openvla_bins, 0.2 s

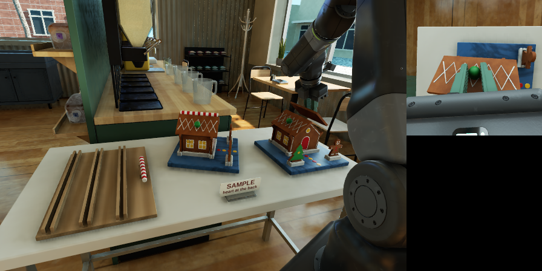R 424 -104 882, 32 71 63, 43 49 -76, 21. Base. Camera 429, 4 -91 -41

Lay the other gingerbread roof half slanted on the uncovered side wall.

128 134 131 128 128 128 36 128 128 128
